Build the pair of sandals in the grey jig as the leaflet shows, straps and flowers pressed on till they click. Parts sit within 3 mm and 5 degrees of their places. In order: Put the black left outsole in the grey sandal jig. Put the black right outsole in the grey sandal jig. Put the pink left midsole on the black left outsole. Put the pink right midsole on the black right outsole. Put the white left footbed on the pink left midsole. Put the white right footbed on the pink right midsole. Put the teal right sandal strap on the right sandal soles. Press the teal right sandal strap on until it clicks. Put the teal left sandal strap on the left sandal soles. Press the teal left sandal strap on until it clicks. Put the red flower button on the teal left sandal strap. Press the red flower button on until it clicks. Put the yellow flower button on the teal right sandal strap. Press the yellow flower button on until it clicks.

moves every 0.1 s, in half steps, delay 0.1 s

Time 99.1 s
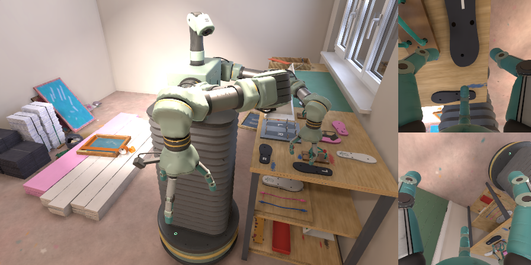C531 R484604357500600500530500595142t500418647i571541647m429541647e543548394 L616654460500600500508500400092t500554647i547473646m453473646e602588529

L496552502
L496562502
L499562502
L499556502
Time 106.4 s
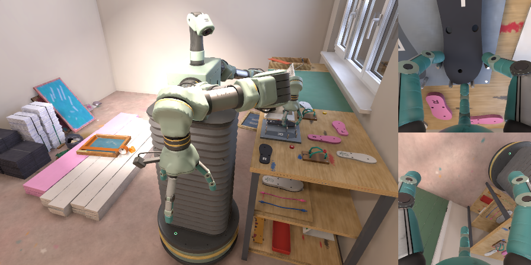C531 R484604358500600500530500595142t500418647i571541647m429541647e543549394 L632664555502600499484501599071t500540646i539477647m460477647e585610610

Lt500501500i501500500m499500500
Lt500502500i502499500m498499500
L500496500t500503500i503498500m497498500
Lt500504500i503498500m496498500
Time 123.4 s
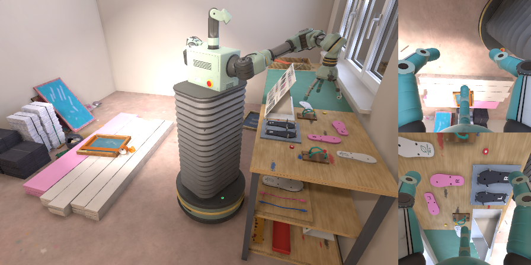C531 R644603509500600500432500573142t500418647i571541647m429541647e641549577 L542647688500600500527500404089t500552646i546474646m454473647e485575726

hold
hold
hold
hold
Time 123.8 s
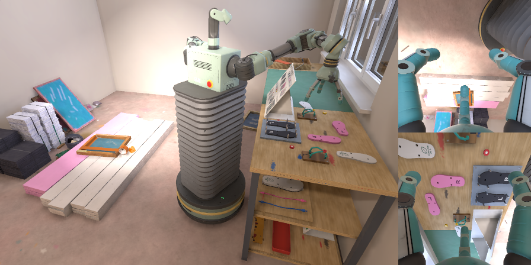C531 R644604508500600500432500573142t500418647i571541647m429541647e641549577 L543647688500600500527500404089t500552646i546474646m454473647e485575726

hold
hold
hold
hold
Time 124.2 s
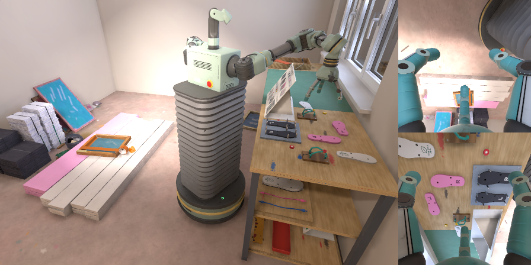C531 R644604508500600500432500573142t500418647i571541647m429541647e641549577 L543647688500600500527500404089t500552646i546474646m454473647e485575726

L490490506500488500500t500499500i498501500m502501500
L480480513500472500500t500496500i495502500m504503500
L465466527500450500500t500499500i499501500m501501500
L455456537500432500500
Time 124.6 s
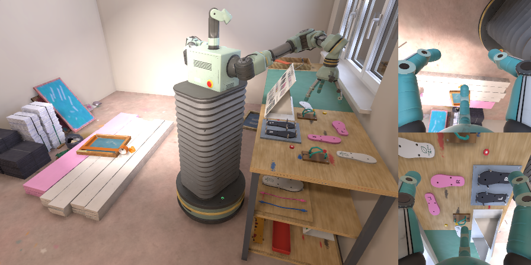C531 R644604508500600500432500573142t500418647i571541647m429541647e641549577 L541645689500600500536500407084t500550646i543475646m456475647e483575726

L447448542500420500500
L441444544500412500500
L440442546500410500500
L440442548500410500500
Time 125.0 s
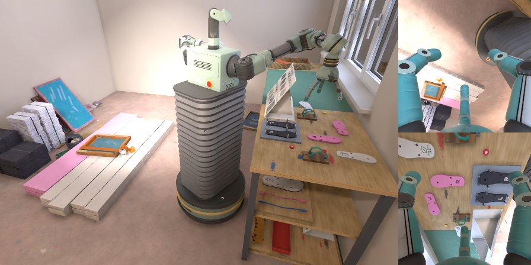C531 R644604508500600500432500573142t500418647i571541647m429541647e641549577 L533637696500600500573500432086t500551646i544475646m456475647e470573724

L440442548500410500500
L440440548500410500500
L440440548500408500500
L440440546500408500500
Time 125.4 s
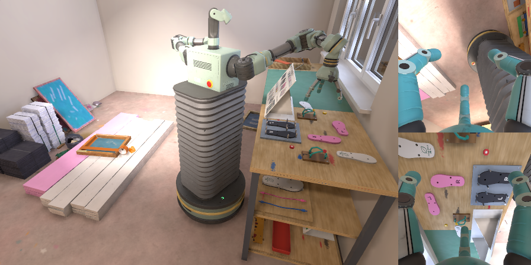C531 R644604508500600500432500573142t500418647i571541647m429541647e641549577 L523628704500600500597500477086t500551646i544475646m456475647e456572721

L440442546500408502500
L440442546500410502500
L440442548500410502500
L440440548502410500500
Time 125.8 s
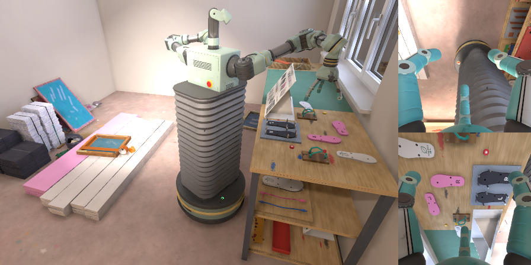C531 R644604508500600500432500573142t500418647i571541647m429541647e641549577 L513618712500600499595500530086t500551646i544475646m456475647e445572717

L440442546500410500500
L440442546500410500500
L440442546500410502500
L442440548500410502500
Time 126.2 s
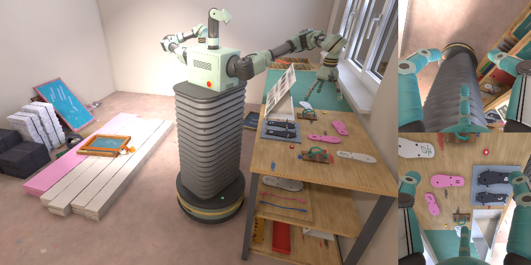C531 R644604508500600500432500573142t500418647i571541647m429541647e641549577 L503609721501600500568500574086t500551646i544475646m456475647e438572713

L442442546500408502500
L442442546500410500500
L449448538500420500500
L455456535500432500500
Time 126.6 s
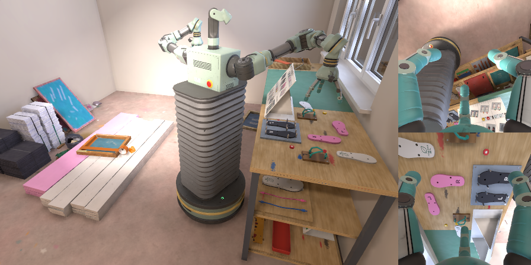C531 R644604508500600500432500573142t500418647i571541647m429541647e641549577 L494599729501600499522500598086t500551646i544475646m456475647e434572710

L463462527500444502500
L469468523500454502500
L475472517502464502500
L484482511502476502500
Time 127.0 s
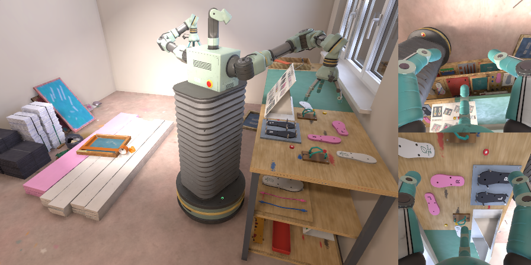C531 R644603508500600500432500573142t500418647i571541647m429541647e641549577 L488594734500600499490501599086t500551646i544475646m456475647e432570709

L490490504
hold
L496496498500500500500
hold
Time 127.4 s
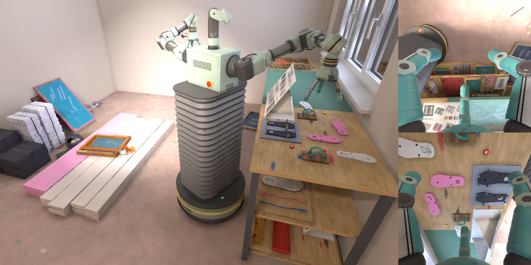C531 R644604508500600500432500573142t500418647i571541647m429541647e641549577 L487592735500600500482500598086t500551646i544475646m456475647e432568708

hold
hold
B499499496
B498497487
B495495473
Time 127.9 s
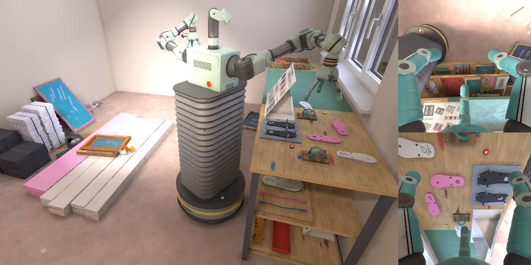C531 R644603508500600500432500573142t500418647i571541647m429541647e641549577 L487592735500600500482500598086t500551646i544475646m456475647e432568708

B493493459
L500494492 B490490447
B488488437
B486487429
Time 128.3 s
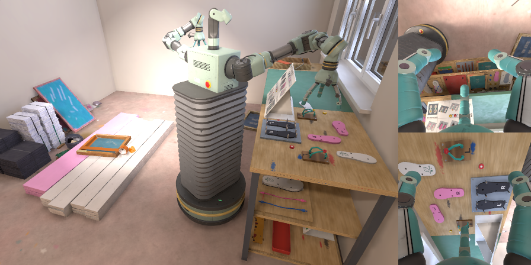C531 R635603491500600500440500580142t500418647i571541647m429541647e639549559 L503592733500600500493500600086t500551646i544475646m456475647e445568712

B486486423
B485485421
B485485421
B485486423
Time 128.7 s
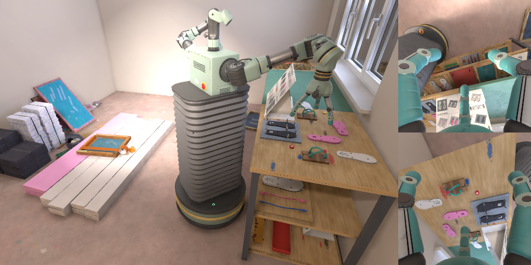C531 R611603459500600500459500591142t500418647i571541647m429541647e630549525 L533592724500600500514500599086t500551646i544475646m456475647e472568716

B487487428
B488488435
B490490445
B492492457
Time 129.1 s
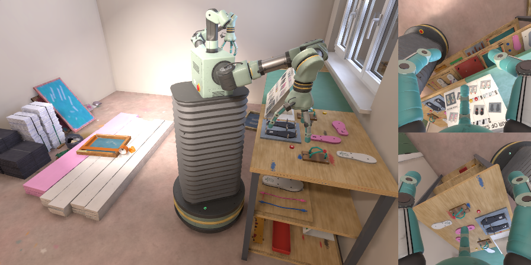C531 R581604434500600500478500598142t500418647i571541647m429541647e614549495 L560592709500600500534500594086t500551646i544475646m456475647e499567714

B495495471
B497497485
B499498491
B500497487
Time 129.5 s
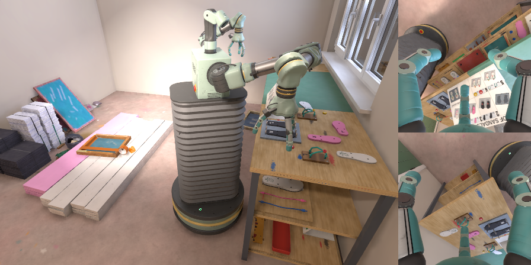C531 R566604425500600500488500599142t500418647i571541647m429541647e604549483 L571592700500600500543500590086t500551646i544475646m456475647e511567711

B500494474
B499490460
B498486448
B497483438
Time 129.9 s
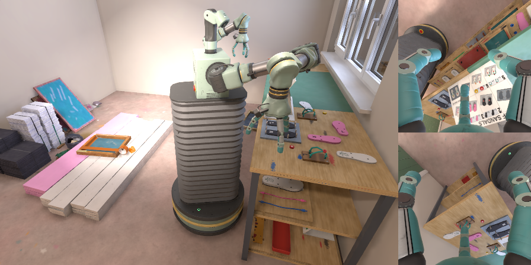C531 R557603420500600500494500600142t500418647i571541647m429541647e599549474 L581593695500600499549501587086t500551646i544475646m456475647e521568708

B497481430
B497480424
B497480421
B496480420
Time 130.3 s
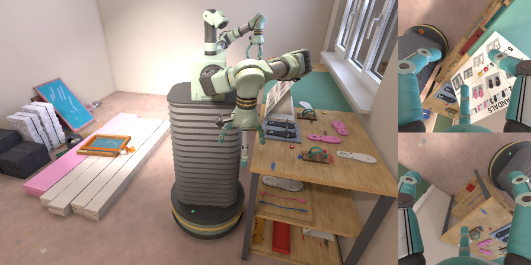C531 R527604405500600500514500599142t500418647i571541647m429541647e579549450 L603592670500600500565500576086t500551646i544475646m456475647e548567696

B496480422
B497481426
B497483433
B498485442
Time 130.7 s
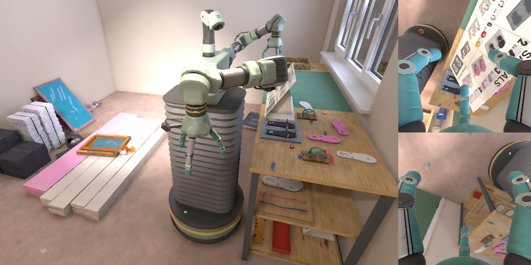C531 R490604396500600500535500594142t500418647i571541647m429541647e551549429 L623592638500600500580500560086t500551646i544475646m456475647e575568675

B498488453
B499491465
B499495479
B500498490
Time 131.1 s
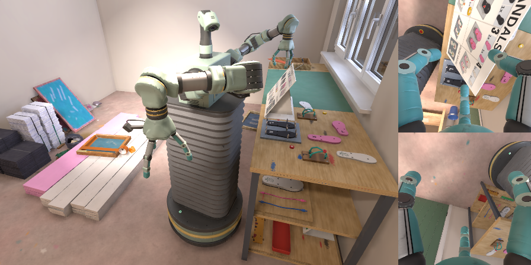C531 R466604395500600500548500588142t500418647i571541647m429541647e530549419 L632592615500600500588500548086t500551646i544475646m456475647e589567659

B501498490
B503495480
B505492465
B506489452
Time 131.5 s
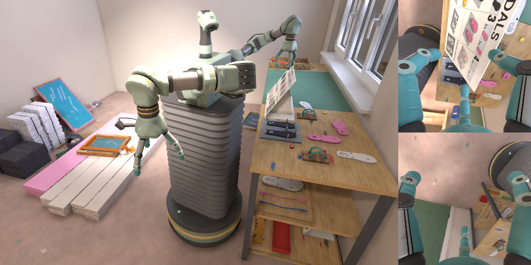C531 R460603396500600500552500586142t500418647i571541647m429541647e525549417 L635593609500600500590500544086t500551646i544475646m456475647e594568654

B507486441
B508484433
B509483426
B509482422
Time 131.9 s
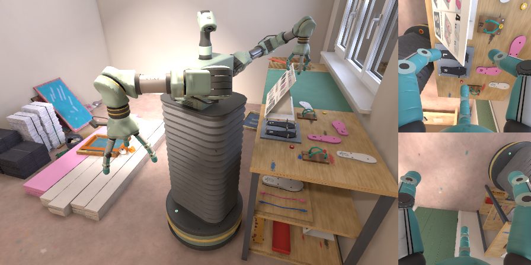C531 R436604397500600500565500576142t500418647i571541647m429541647e504549408 L643592580500600500596500529086t500551646i544475646m456475647e610567632

B509481420
B509481421
B509483425
B508484431
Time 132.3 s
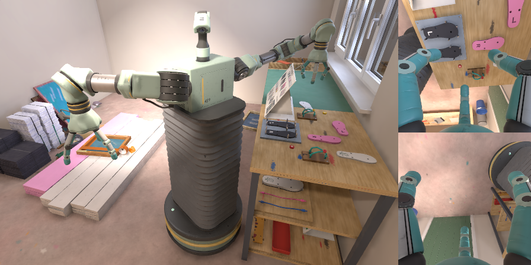C531 R405603407500600500580500560142t500418647i571541647m429541647e473549403 L647592539500600500600500507086t500551646i544475646m456475647e626568597

B507486440
B506489450
B505492463
B503495476
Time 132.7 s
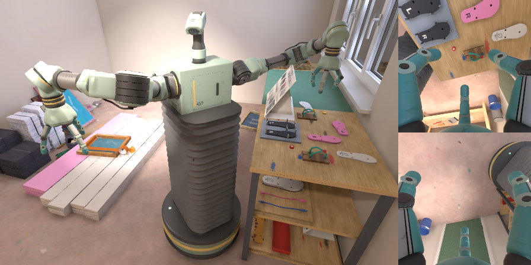C531 R381604420500600500590500545142t500418647i571541647m429541647e448549403 L643592506500600501599500489086t500551646i544475646m456475647e633567567

B501497490
hold
hold
hold
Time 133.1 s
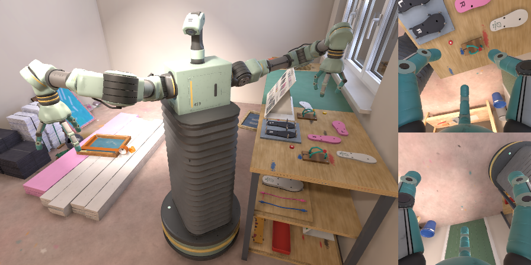C531 R376604424500600500591500541142t500418647i571541647m429541647e442549404 L641592499500600500599500485086t500551646i544475646m456475647e634568560

hold
hold
hold
hold
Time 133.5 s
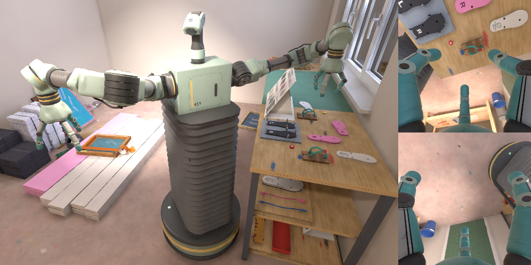C531 R376603424500600500591500541142t500418647i571541647m429541647e442549404 L642592499500600500599500485086t500551646i544475646m456475647e634568560

hold
L514508510
L531522518
L556542527
L576558535
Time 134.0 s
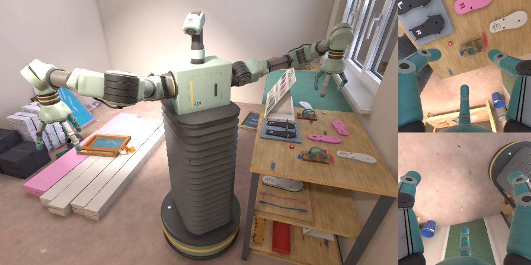C531 R376604424500600500591500541142t500418647i571541647m429541647e442549404 L643594500500600500599500485086t500551646i544475646m456475647e634569561

L591570543
L598576547
L599578551
L600578553
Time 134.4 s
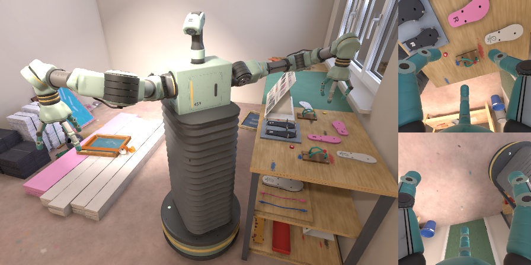C531 R376603424500600500591500541142t500418647i571541647m429541647e442549404 L657605506499600500599501485086t500551646i544475646m456475647e633576564

L595580559
L592580562
L588580567
L585578572
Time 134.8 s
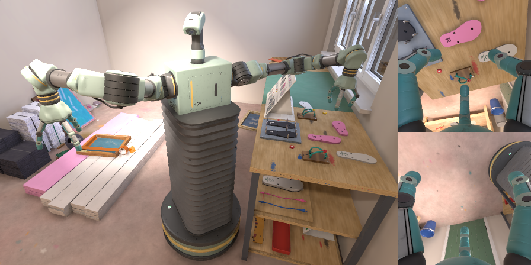C531 R376603424500600500591500541142t500418647i571541647m429541647e442549404 L674618515499600500599501485086t500551646i544475646m456475647e633581567

L582578577
L579578580
L575578582
L573578580
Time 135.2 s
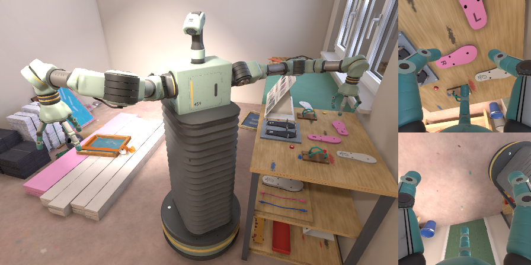C531 R376603424500600500591500541142t500418647i571541647m429541647e442549404 L688632527499600500599501485086t500551646i544475646m456475647e632583568

L567582574
Re504500499 L557582562e518488449
L538572541e516498455
L519558521e510510465
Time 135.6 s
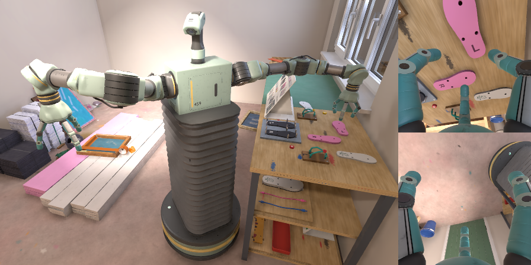C531 R376603424500600500591500541142t500418647i571541647m429541647e442549404 L700646539499600500599501485086t500551646i544475646m456475647e634580562

L507542510
hold
hold
hold
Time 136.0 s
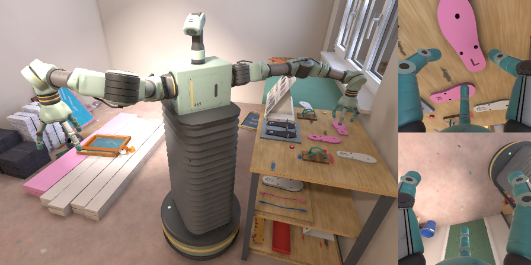C531 R376603424500600500591500541142t500418647i571541647m429541647e443549404 L703654542500600500599501485086t500551646i544475646m456475647e635582558

hold
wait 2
L494496500
L494494500
hold
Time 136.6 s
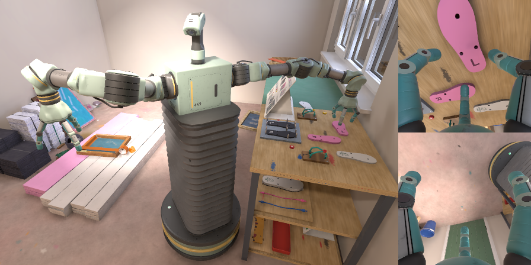C531 R376603424500600500591500541142t500418647i571541647m429541647e443549404 L702655542500600500599500485086t500551646i544475646m456475647e635582558

hold
hold
hold
L498512501
L498528501
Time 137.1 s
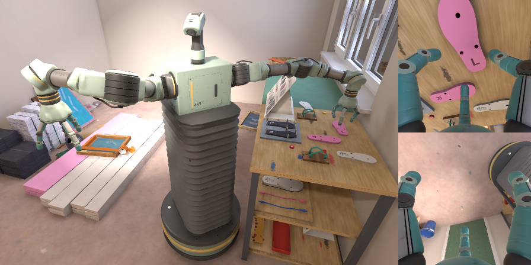C531 R376603424500600500591500541142t500418647i571541647m429541647e443549404 L702654542500600500599500485086t500551646i544475646m456475647e635582559

L498548501499500498500
L496558501
L498558501
L498552501
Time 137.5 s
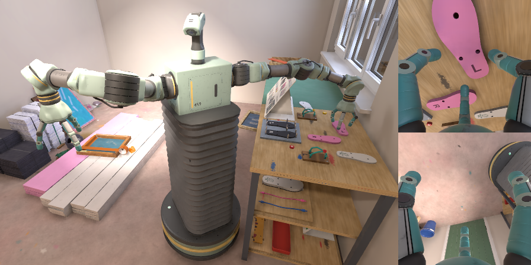C531 R376603424500600500591500541142t500418647i571541647m429541647e443549404 L702663542500600500599500485086t500551646i544475646m456475647e636583557

L498542501
L496534501t500496500i496502500m504502500
L496518501t500488500i489506500m510506500
L496504501t500488500m511506500
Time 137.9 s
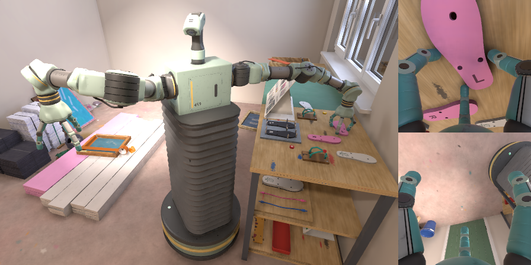C531 R376603424500600500591500541142t500418647i571541647m429541647e443549404 L702669542500600500599500485084t500548646i544476646m456475646e637586553

Lt500488500i489505500m511505500
Lt500502500i489505500m499499500
L501504502t500497499i497502499m504503499
Lt500494499i494505499m509506499
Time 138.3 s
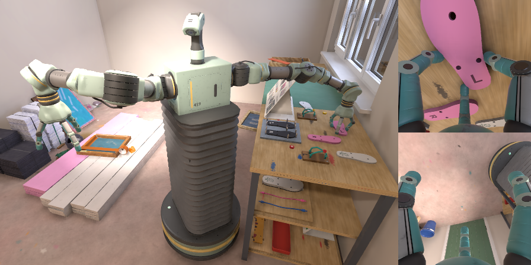C531 R376604424500600500591500541142t500418647i571541647m429541647e443549404 L702669542500600500599500485075t500543647i538478647m458476647e637587552

Lt500489498i490506498m514508498
Lt500491498
Lt500490498i489507498m513508498
Lt500489498i492506499m512509498
Li494505499
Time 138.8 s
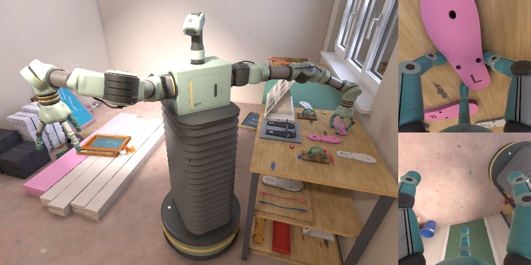C531 R376604424500600500591500541142t500418647i571541647m429541647e443549404 L702670541500600500599500485067t500541646i533480645m462476646e637587552

hold
hold
L499492502m510510498
L499480502
L499462502
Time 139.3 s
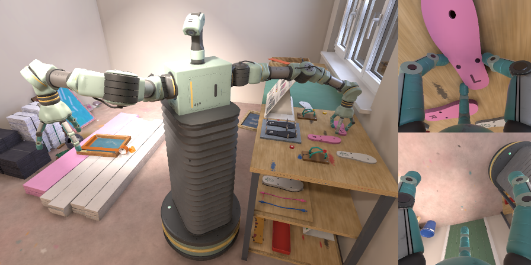C531 R376604424500600500591500541142t500418647i571541647m429541647e443549404 L702669541500600500599500485063t500539646i531481645m463477646e637586552

L499442502
L496414501i498503499m508510498
L494392502500502500500
L481378506500510500500
